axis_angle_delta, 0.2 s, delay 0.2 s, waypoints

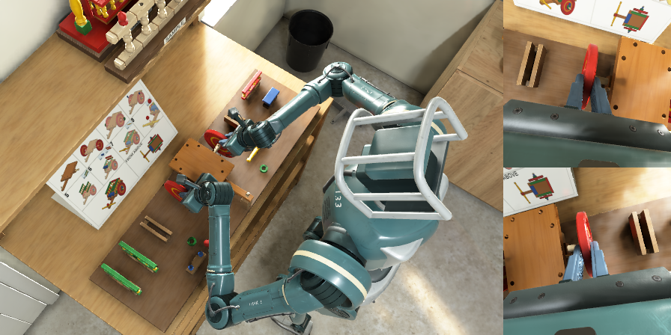R 510 -65 137, 58 1 -82, 0 -100 -1, 13. L 510 147 137, 58 0 -82, 0 -100 1, 13. Base. Camera 140 535 1547, 16 -37 -92, -84 -54 7

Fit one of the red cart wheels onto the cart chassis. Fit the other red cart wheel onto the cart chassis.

right position: 0.0 1.2 0.0; rotation: -1.00 -0.02 0.09 0.8; gripper: 0.0
left position: 0.0 -1.2 0.2; rotation: 0.77 0.43 -0.48 0.5; gripper: 0.1
base: 0.0 0.0 0.0
